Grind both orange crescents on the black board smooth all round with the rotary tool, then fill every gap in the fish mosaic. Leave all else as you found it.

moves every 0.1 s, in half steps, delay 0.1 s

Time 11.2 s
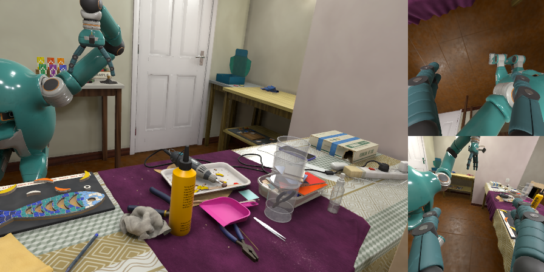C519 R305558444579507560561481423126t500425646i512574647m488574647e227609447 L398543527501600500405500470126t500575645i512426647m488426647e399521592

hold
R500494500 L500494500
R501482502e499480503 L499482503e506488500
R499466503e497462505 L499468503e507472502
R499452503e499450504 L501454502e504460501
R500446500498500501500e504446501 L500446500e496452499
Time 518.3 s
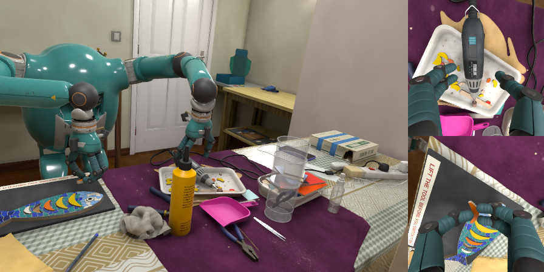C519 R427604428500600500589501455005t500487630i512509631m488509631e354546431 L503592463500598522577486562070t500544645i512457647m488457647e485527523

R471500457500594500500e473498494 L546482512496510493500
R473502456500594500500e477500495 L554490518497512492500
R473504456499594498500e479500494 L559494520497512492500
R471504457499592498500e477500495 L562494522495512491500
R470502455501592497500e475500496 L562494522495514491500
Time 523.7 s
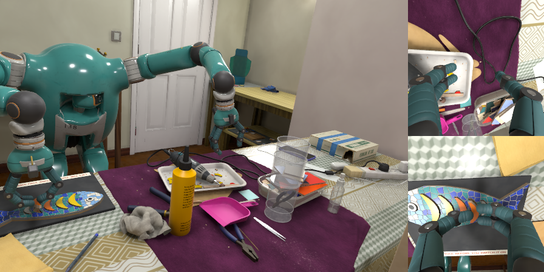C519 R409607400500600500418500442005t500487630i512509631m488509631e341546429 L530588488522597510588476541070t500544645i512457647m488457647e500517553

R500512500500494500500 L466434513
R500514500500494500500 L470444510
R500512500 L479460507
Rt500504498m500497499 L491482503
L496494501
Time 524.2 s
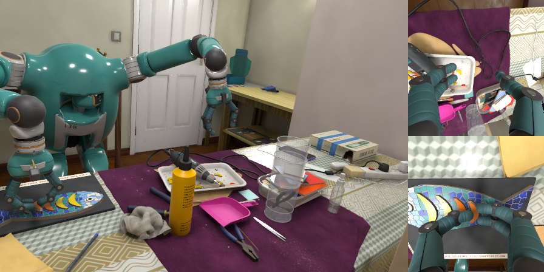C519 R409609400500600500420500440005t500487630i512509631m488509631e341547429 L522573491523597510588475541070t500544645i512457647m488457647e498510559

hold
hold
R500502500
R500506500
R500508500
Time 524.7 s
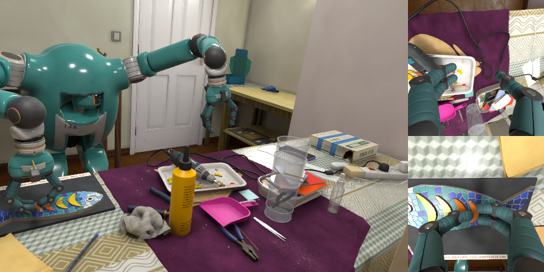C519 R409610400500600500420500439005t500487630i512509631m488509631e341547429 L522572491522597511588475541070t500544645i512457647m488457647e498510559

R500506500
R500504500 L500500500498500501500
hold
hold
Rt500502499i500498499m500499499
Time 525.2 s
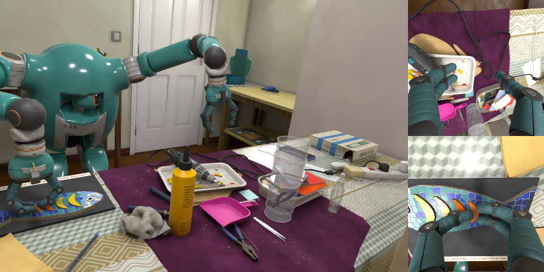C519 R409611400500600500420500440005t500487630i512509631m488509631e341548429 L522572491522597510588476541070t500544645i512457647m488457647e498510560

Rt500499500i500499500m500499500
Rt500498500i500502500m500502500
Rt500497500i500503500m500503500
Rt500496500i500505500m500505501
Rt500496500i500505500m500506501
